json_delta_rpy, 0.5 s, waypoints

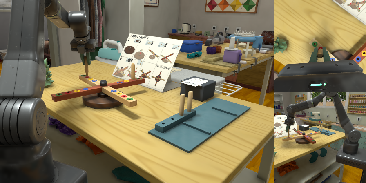R 664 216 1136, 32 10 -94, 31 -95 0, 16. Base. Camera -309 -486 1399, 87 37 -33, 40 -92 2

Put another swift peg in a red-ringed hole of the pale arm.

{"arm": {"position": {"x": 0.8, "y": -0.5, "z": -13.1}, "grip": 0.08}, "base": {"forward": 0.2, "left": -0.1, "turn_left": 0.0}}
